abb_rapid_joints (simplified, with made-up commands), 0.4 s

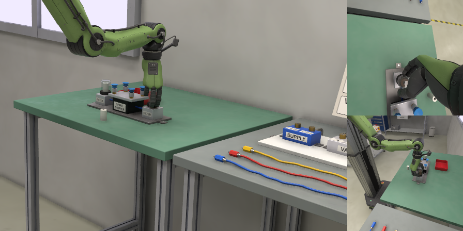R joints 31 2 67 -99 131, 580 -172 924, 37 43 -82, -55 -61 -57, 45, tips 15 19 124, 24 78 125, 6 79 125, -10 41 59. Torso joints 871. Base. Camera -865 -1447 1354, 75 61 -25, 64 -77 4
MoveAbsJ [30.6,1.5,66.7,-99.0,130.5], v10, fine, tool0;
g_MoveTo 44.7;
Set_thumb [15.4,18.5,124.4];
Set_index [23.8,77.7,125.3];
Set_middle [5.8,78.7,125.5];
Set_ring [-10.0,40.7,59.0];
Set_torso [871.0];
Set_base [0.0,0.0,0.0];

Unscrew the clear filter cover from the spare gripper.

MoveAbsJ [33.9,3.2,60.9,-94.0,81.1], v60, fine, tool0;
g_MoveTo 29.2;
Set_thumb [16.1,27.9,123.3];
Set_index [23.7,72.5,125.2];
Set_middle [6.1,72.4,124.2];
Set_ring [-10.0,41.7,56.9];
